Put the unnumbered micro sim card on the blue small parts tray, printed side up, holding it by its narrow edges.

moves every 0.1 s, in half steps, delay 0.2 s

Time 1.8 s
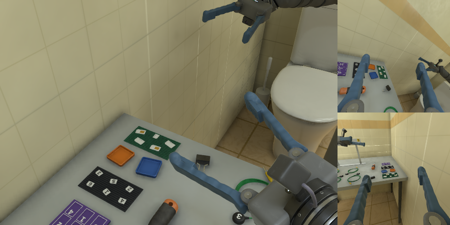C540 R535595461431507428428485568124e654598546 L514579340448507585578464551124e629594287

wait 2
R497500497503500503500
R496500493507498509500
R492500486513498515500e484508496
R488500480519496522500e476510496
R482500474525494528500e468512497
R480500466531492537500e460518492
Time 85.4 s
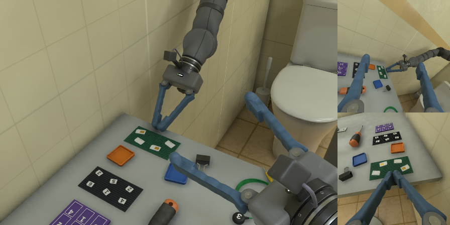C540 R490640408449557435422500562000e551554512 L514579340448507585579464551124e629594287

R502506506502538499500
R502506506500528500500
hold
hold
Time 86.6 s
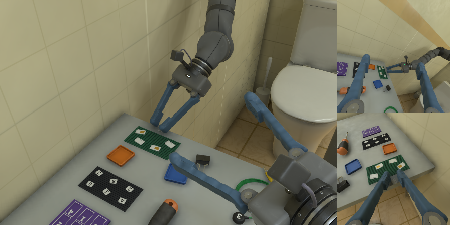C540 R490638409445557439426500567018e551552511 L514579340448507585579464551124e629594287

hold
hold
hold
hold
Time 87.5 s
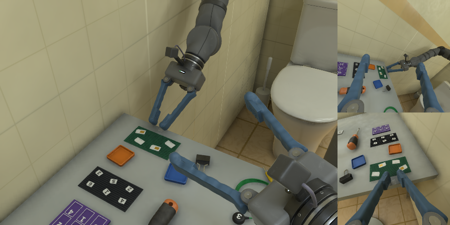C540 R490638409450557435421499561018e551551512 L514579340448507585578464551124e629594287

hold
R500502500
hold
hold
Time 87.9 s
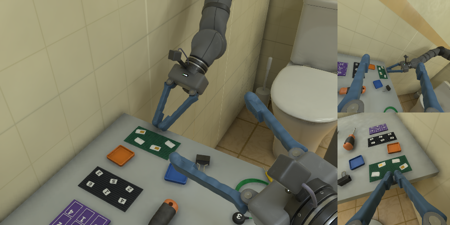C540 R490639409447557438424499565004e551552511 L514579340448507585578464551124e629594287

hold
R500502500
R500506500
hold
R500506500500502500500
R501506502500510500500
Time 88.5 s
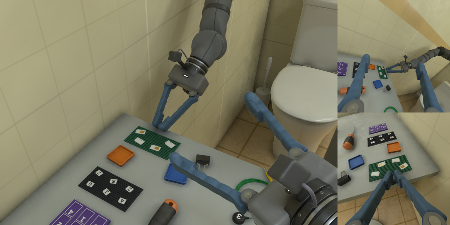C540 R490640408446557438424499565001e551552511 L514579340448507585578464551124e629594287

R501504504500520500500
R502504506500526500500
R502504508500528500500
R504504505500520500500
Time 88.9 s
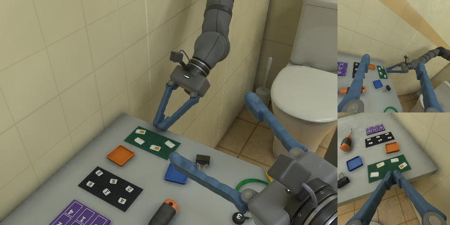C540 R490640409441557443430498571000e551553510 L514579340448507585578464551124e629594287

hold
R502504501
hold
R500500500
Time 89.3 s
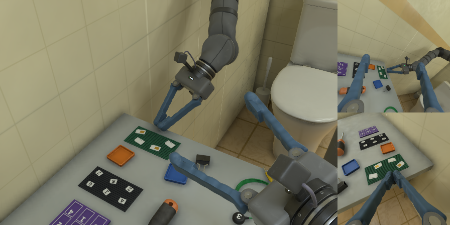C540 R490640410436557448436498577000e551555509 L514579340448507585579464551124e629594287

R500498500499498498506
R502494499499488498500
R501490498498474499512
R499488498498464499500
R498490499499460498500
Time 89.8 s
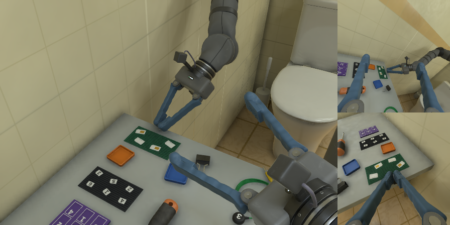C540 R491639409440557444432499573011e551553510 L514579340448507585578464551124e629594287

R496492501499470498500
hold
R501498502
hold
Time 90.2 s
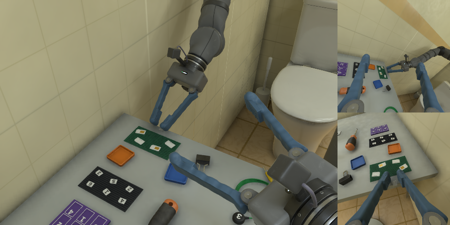C540 R490638409451557434420500560018e551551513 L514579340448507585578464551124e629594287

hold
hold
R501502498501498502489
R501502498501496502500
R503506497501492502500
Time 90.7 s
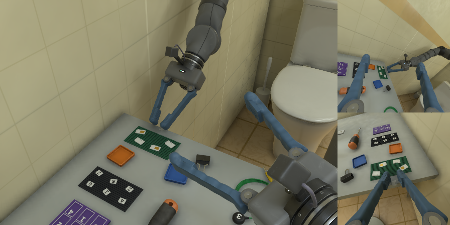C540 R490638409452557434419500559018e551551513 L514579340448507585578464551124e629594287

R503508497501488502500
R503508497500488500500
R501506498501490502500
R500504500
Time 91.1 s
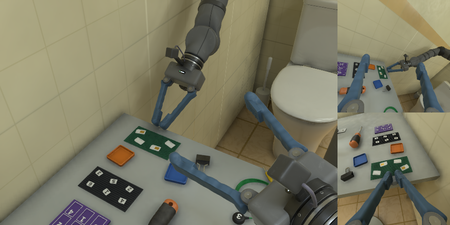C540 R491639409455557431416499554004e552552513 L514579340448507585578464551124e629594287

hold
hold
hold
R502502499
